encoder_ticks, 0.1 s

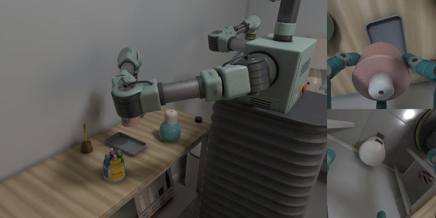R joints 86 8 76 105 42 132 -71, 326 -559 229, 0 0 -100, 0 100 0, 142, tips 0 -82 147, 71 41 147, -71 41 147. L joints 72 46 -68 103 -144 125 116, 496 255 148, 0 -1 -100, -29 96 -1, 70, tips 0 43 146, 38 -21 146, -38 -22 146. Torso joints 367. Base. Camera -203 1010 657, 52 -74 -42, -81 -59 4
3032,2145,2917,3240,2522,3552,1238,142,0,-82,147,71,41,147,-71,41,147,2870,2571,1271,3222,405,3474,3372,70,0,43,146,38,-21,146,-38,-22,146,367,0,0,2048

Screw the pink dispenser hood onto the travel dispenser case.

3031,2144,2916,3240,2523,3553,1238,142,0,-82,147,71,41,147,-71,41,147,2822,2715,1347,3287,408,3511,3544,56,0,13,136,0,0,129,0,0,129,367,0,0,2048
